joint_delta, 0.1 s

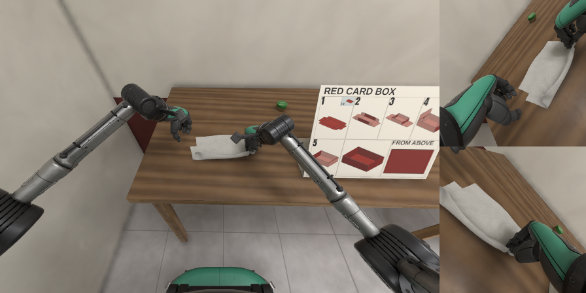R joints 31 25 -33 104 19 -77 25, 538 -115 828, 0 -2 -100, 98 20 -1, 0, tips 13 51 120, 22 52 126, 3 49 125, -13 47 122, -28 49 109. L joints 49 39 -43 102 46 -72 17, 556 132 892, -2 1 -100, -90 43 2, 31, tips 15 -24 124, 21 -70 125, 4 -70 125, -12 -70 121, -28 -71 109. Torso joints 256. Base. Head 0 42. Camera 132 0 1306, 66 0 -75, 0 -100 0

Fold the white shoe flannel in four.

Rt507525485i496475487m502491495r500500500l500500500 L497497497508486495519494t500496500i500504500m500504500r500504500l500503500 B500500500 E499500
